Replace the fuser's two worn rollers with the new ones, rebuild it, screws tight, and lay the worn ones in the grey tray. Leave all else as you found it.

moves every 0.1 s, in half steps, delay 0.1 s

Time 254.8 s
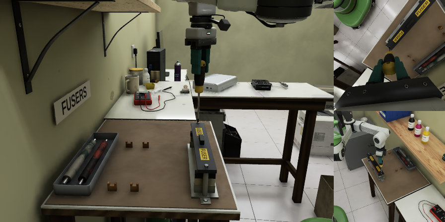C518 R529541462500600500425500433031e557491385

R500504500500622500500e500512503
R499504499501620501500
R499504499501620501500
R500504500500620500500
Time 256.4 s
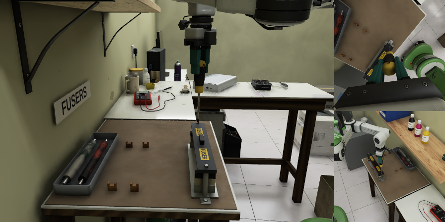C518 R528541462500600499572500569031e556492385

hold
R500496500
R500490500500494500500
R500490500500454500500
R500494500500410500500e499496501
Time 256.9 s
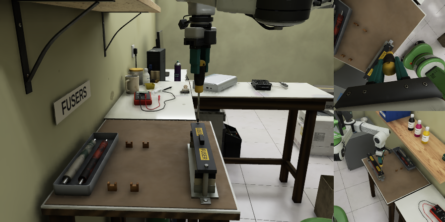C518 R528540462500600500571500570031e556492385

R500498500500386500500e502492496
R501498499500382500500
R501498499500382500500e503502497
R500500500500382500500
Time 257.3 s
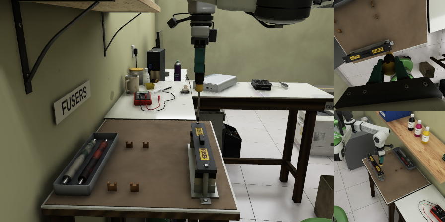C518 R528539462500600500506500600031e556491385

R500500500499382501500e500494497
R501498501499380501500e499492499
R503498500500380500500
R501500501500382500500e500508500
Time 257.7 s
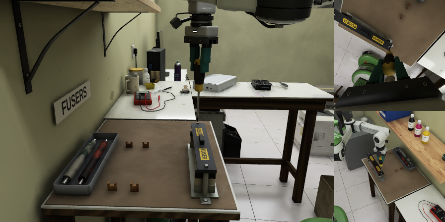C518 R528539462500600500428500570031e556491385

R500500500499382499500e499500499
R501498501499382499500e497486497
R501498501500380500500
R501498501500380500500
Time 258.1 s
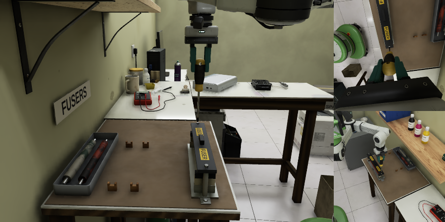C518 R529539462501600500400501492031e556491385

R501500501500382500500e500512503
R500500500500382500500e500492500
R500500500500382500500e500490500
R500498500500380500500
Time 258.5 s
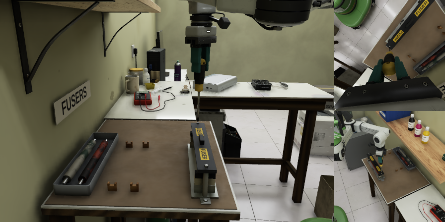C518 R529539462500600500441500419031e556491385

R499498501500380500500e500506500
R500498500500382500500
R500500500500382500500e499488501
R500500500500388500500
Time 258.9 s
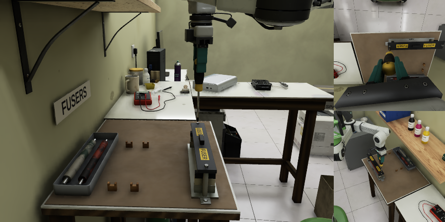C518 R529539462500600500522500403031e556492385

R500506500500428500500
R501514501500472500500
R501512501
hold
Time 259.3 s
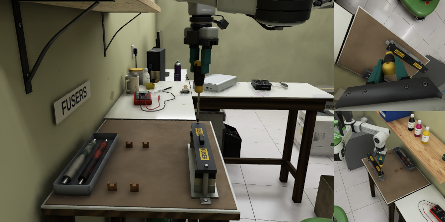C518 R529541462500600500569500428031e556492385

hold
R500504500500538500500
R500504500500576500500e502492496
R500504500500594500500
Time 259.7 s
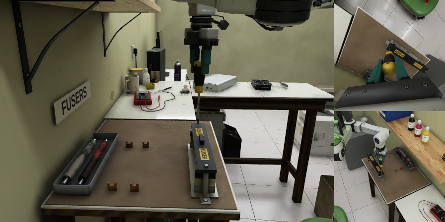C518 R529541462500600500562500422031e556492385

R500504500500594500500
R500504500500594500500e501506499
R501504499500596500500
R501504499500596500500
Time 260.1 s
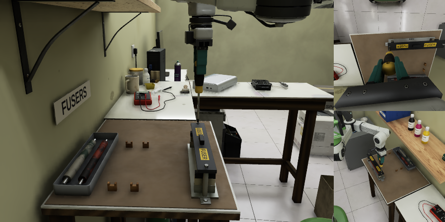C518 R529541462501600500501500400031e556491385

R500504500500596500500
R500504500500596500500e501508499
R500504500501596501500
R500504500501594501500
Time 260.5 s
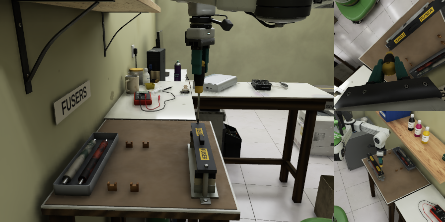C518 R529541462501600500438500421031e556491385

R500504500501594501500
R500504500501596501500
R500504500501596501500e503508500
R500504500500596500500
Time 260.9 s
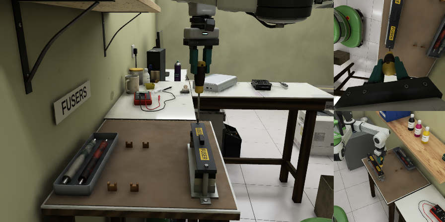C518 R529541462501600500403500477031e557491385

R499506501500596500500
R499506499501596501500
R500506500501592501500
R500506500501572501500e503512503
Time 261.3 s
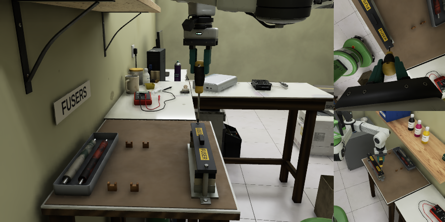C518 R529541462501600500409501542031e556491385

R500500500500476500500e501502499
hold
hold
hold
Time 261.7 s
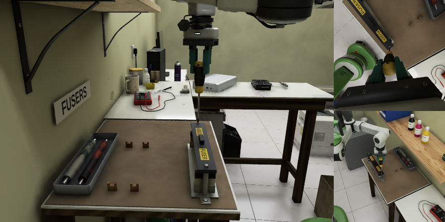C518 R529541461501600500411501547031e557491385

hold
R499502501500508500500
R499504501500520500500
R499504501500544500500
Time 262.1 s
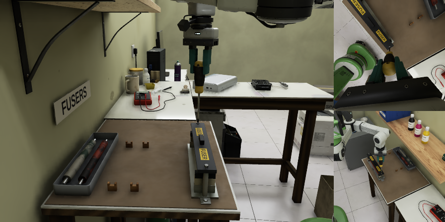C518 R529541462501600500413501550031e557491385

R499506501500562500500
R499506501501548501500
R501506501501524501500
hold
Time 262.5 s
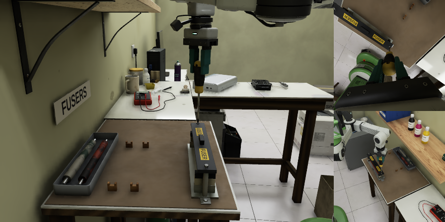C518 R528541462501600500432501573031e556490385

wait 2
R499498501
R499492501e500512503
R500482500
R501474499501500501500
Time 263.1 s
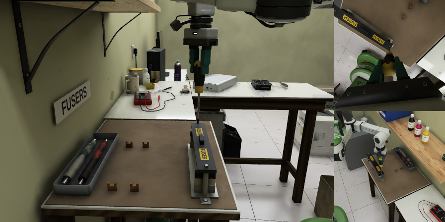C518 R528541462501600499433501574031e556491385

R502466490501488501500e507500496
R501466477499470501500
R499484463500446500500
R499490449500428500500
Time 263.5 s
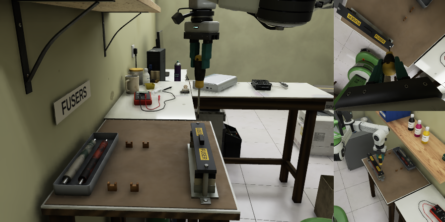C518 R528536459500600500426500567031e558492384

R500496438500414500500
R500498432500404500500
R500498429500398500500e563494469
R499500428500396500500e565482470
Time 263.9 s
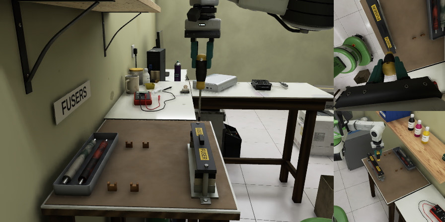C518 R528535447500600500401500514031e569494378

R499500428499396499500e560488474
R497500429499396499500e556498478
R497498429499396501500e554504482
R498498431499396501500e554490482
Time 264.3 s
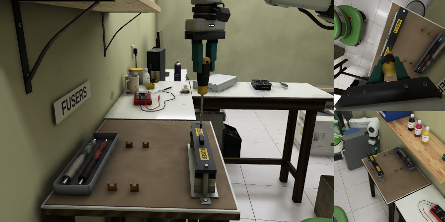C518 R528535432500600500418501442031e582492372

R498498433500396500500e547484486
R497500432500396500500e546478488
R497498432500398500500e544484489
R498498433500398500500e539472492
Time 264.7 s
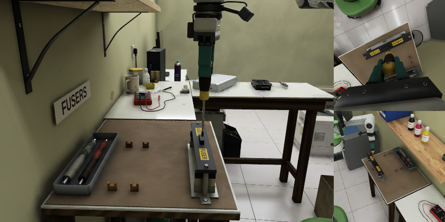C518 R527535418500600500480500402031e592489369

R497500435500396500500e533482494
R498500433500398500500e531490496
R498506436499410501500
R498510442499424501500
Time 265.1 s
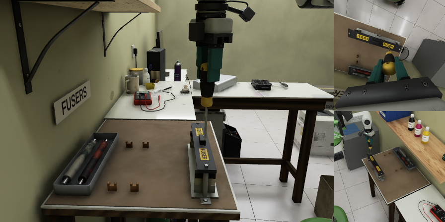C518 R527535404500600500552500415031e600486367

R498512453500444500500
R498512466500462500500
R499508482500482500500
hold
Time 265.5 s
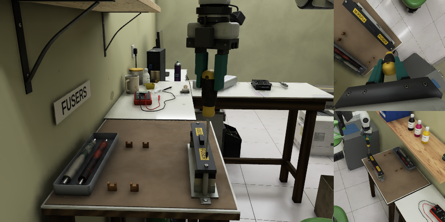C518 R526537393500600500583500444031e604488367

hold
hold
R499502490500500500500
R498506483
R498512486
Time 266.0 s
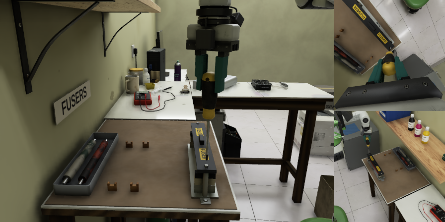C518 R526538392500600500584500446031e604489367

R499514496500506500500
R501510499500544500500e503498500
R503506500500586500500e500490500
R503506500500610500500
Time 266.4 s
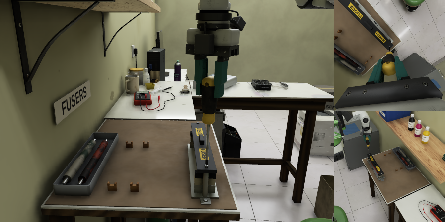C518 R526540390500600500578500437031e605489367

R501506501500614500500e504494499
R501504499500614500500
R501504499500614500500
R501504499500614500500e501490499
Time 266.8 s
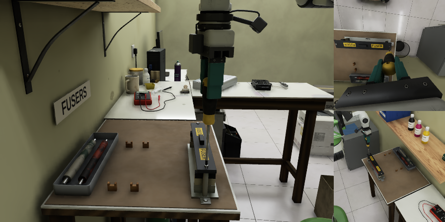C518 R526540390500600500509500400031e605487367

R501504499499614501500
R501504499499614501500
R500504500499614501500e500494500
R500504500500614500500
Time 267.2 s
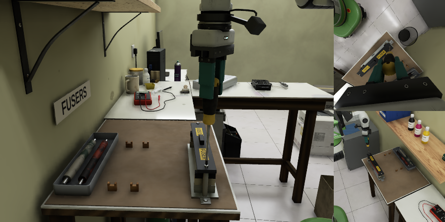C518 R526540390500600500434500425031e606486367

R500504500500614500500
R500504500500614500500e500496500
R500504500500614500500
R499504499500614500500
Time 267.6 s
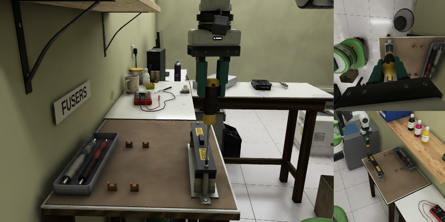C518 R526540390500600500400500497031e605485367

R499504499500614500500e500498500
R500504500500614500500
R500504500500614500500e497492500
R500504500500614500500
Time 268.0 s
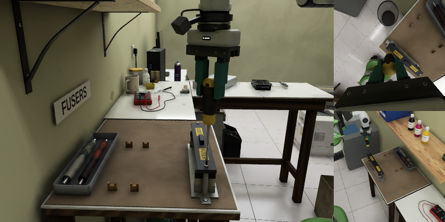C518 R526540389500600500429500571031e605484367

R500504500500608500500
R500504500500570500500e500498500
hold
hold
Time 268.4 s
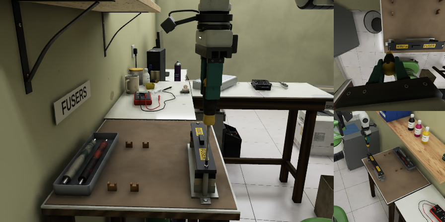C518 R526540389500600500491500600031e605483367

hold
R501496501
R501488501500494500500
R500488500500454500500
R501494499500408500500e500496500
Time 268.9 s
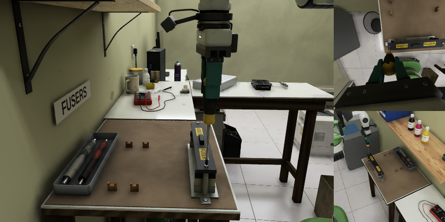C518 R526539389500600500492500600031e605482367

R503498500500386500500
R503498500500382500500
R501498501500382500500e500500500
R501500501500382500500
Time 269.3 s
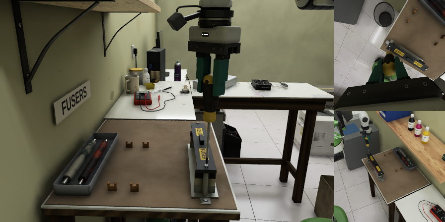C518 R526538389500600500427500568031e606483367

R501498501500382500500
R501498501500382500500e500502500
R501500501500380500500
R501500501500380500500e496500501
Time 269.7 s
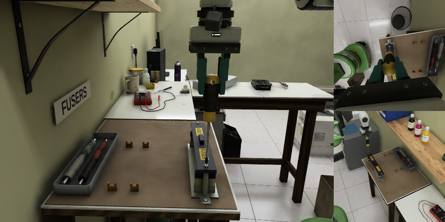C518 R526538390500600500401500490031e606483367

R499500501500382500500
R499498501500382500500e500502500
R500500503500380500500
R501498501500380500500e500502500
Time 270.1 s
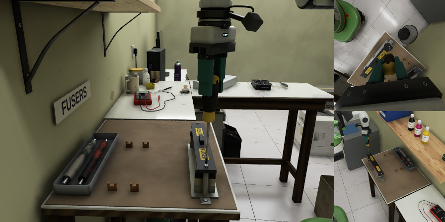C518 R526539390500600500442500418031e605484367

R500500503501382499500
R499498501500382500500e497500500
R499498501500382500500
R500500500500382500500e500502500
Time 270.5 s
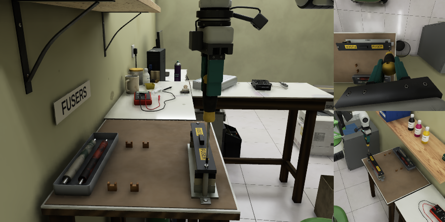C518 R526539390500600500524500403031e605485367

R497500500501380501500
R497498500500380500500
R500498500500382500500e496506501
R500500500500390500500
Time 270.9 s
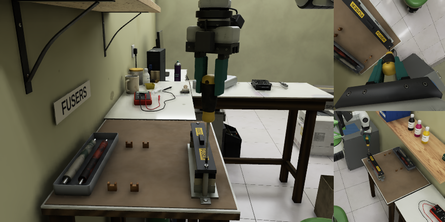C518 R526539390500600500589500455031e605486367

R500508500500428500500
R499514499500478500500
R500510500500542500500e500498500
R503504500500592500500e504488499
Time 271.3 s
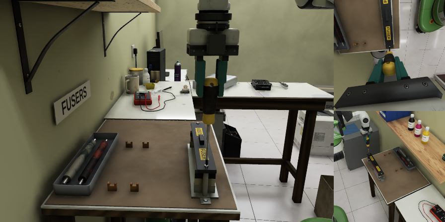C518 R525540390500600500600500505031e604488367

R501504501500616500500
R501504501500620500500
R501504501500620500500e504494499
R503504500500620500500
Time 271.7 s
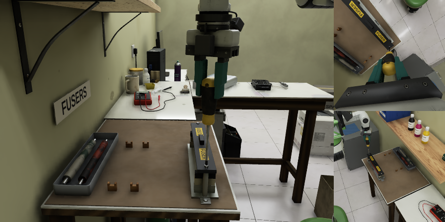C518 R526540390500600500578500437031e605487367

R503504500500622500500
R501504499500622500500e504494499
R501504499500620500500
R501504499500620500500
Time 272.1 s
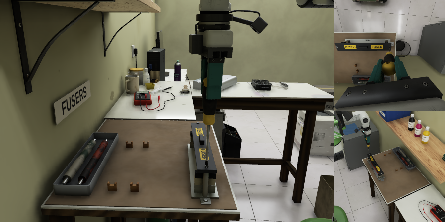C518 R526540390500600500503500400031e605485367

R501504499499622501500e503496500
R501504499499622501500
R501504499500620500500e504492499
R500504500500620500500
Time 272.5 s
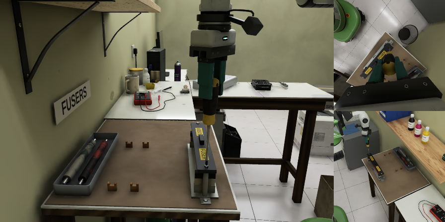C518 R526540390500600500427500432031e606484367

R500504500500622500500
R500504500500622500500e500498500
R499504499500622500500
R499504499500620500500e497494500
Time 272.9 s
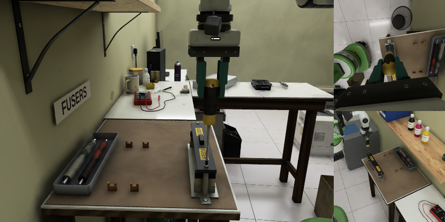C518 R526540390500600500401500511031e605483367

R500504500500620500500
R500504500500622500500e504494499
R500504500500622500500
R500504500500612500500
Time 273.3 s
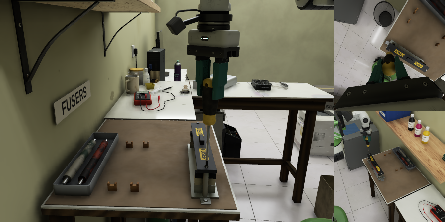C518 R526540389500600500443500582031e605482367

R500504500500572500500
R500504500500530500500
hold
hold
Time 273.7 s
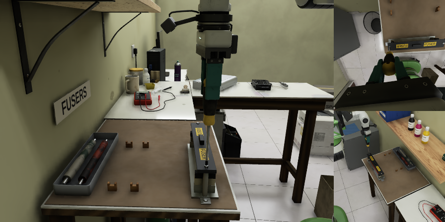C518 R526540389500600500493500600031e605482367

R500496500
R500488500500492500500
R501488499500452500500e500490500
R503494500500410500500e500488500
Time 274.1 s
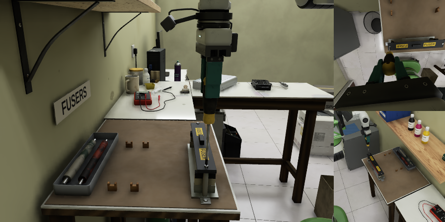C518 R526539389500600500488500599031e605482367

R503498500500388500500
R501498501500382500500
R500498500500380500500e500502500
R501498501500380500500
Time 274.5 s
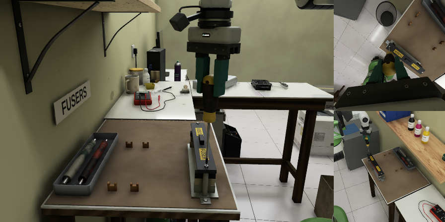C518 R526539389500600500420500560031e605481367

R503498500500382500500e503498500
R501500501500382500500
R501500501500382500500e500500500
R500500503500382500500
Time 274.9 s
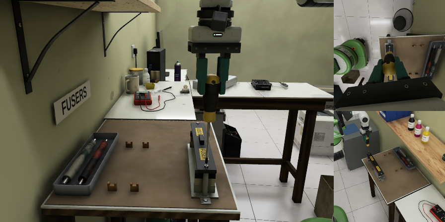C518 R526539390500600500402500479031e606481367

R501498501500380500500e500502500
R500498503500380500500e500500500
R501500501500382500500
R499500501500382500500e497502500
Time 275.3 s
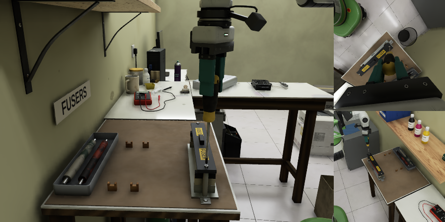C518 R526539390500600500452500412031e606482367

R499500501501380499500
R499498501500380500500e497500500
R499498501500382500500
R500498500500382500500e500500500
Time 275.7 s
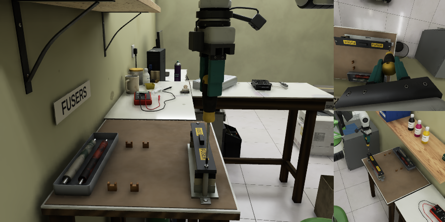C518 R526539390500600500535500406031e605483367

R499500499501382501500
R499498499500382500500e500502500
R499500501500380500500
R499500501500388500500e497496500
